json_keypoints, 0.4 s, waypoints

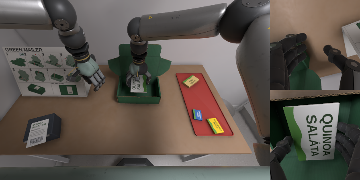R 564 -19 919, 0 -1 -100, 2 100 -1, 85, tips 0 -54 145, 23 49 146, 0 49 146, -23 49 146. L 489 201 994, 1 1 -100, 45 89 1, 34, tips 0 27 145, 23 -25 146, 0 -25 147, -23 -25 147. Base. Head 0 52. Camera 131 1 1405, 61 0 -79, 0 -100 0
{"right": {"points": [563.6, -18.6, 1038.6, 562.5, -72.0, 919.0, 564.8, 33.1, 918.3], "thumb": [0.0, -53.8, 144.7], "index": [23.0, 49.2, 146.1], "middle": [0.0, 49.1, 146.2], "ring": [-23.0, 49.0, 146.3]}, "left": {"points": [487.8, 199.8, 1114.3, 500.8, 224.6, 994.6, 476.5, 176.6, 994.1], "thumb": [0.0, 26.5, 145.2], "index": [23.0, -24.9, 146.3], "middle": [0.0, -25.0, 147.0], "ring": [-23.0, -25.0, 147.0]}, "base": [0.0, 0.0, 0.000], "head": [-0.003, 0.909]}

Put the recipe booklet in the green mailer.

{"right": {"points": [566.6, 14.0, 984.5, 565.3, -31.5, 864.7, 568.2, 58.8, 864.4], "thumb": [0.0, -40.6, 144.7], "index": [23.0, 42.1, 146.1], "middle": [0.0, 41.9, 146.2], "ring": [-23.0, 41.9, 146.3]}, "left": {"points": [487.9, 199.8, 1114.8, 500.8, 224.4, 995.1, 476.7, 176.9, 994.6], "thumb": [0.0, 27.0, 145.3], "index": [23.0, -25.0, 146.3], "middle": [0.0, -24.9, 147.1], "ring": [-23.0, -25.1, 145.8]}, "base": [-0.4, 0.0, 0.000]}
